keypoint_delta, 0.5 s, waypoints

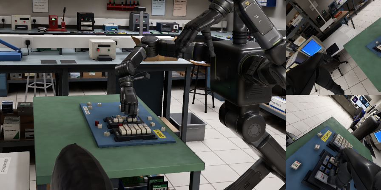R -30 548 1704, -2 100 6, 27 7 -96, 13, tips 17 26 106, 18 65 104, 6 43 74, -10 40 65, -22 40 58. L 168 177 1222, 0 100 0, 96 0 27, 96, tips 15 12 123, 21 -106 124, 4 -106 125, -13 -107 122, -28 -104 102. Base. Camera 589, 1 25 97, 100 -4 0

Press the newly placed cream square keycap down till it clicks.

R502521500498498510501501502t500500500i498506507m500500500r500500500l501499501 L501500501 B500500500
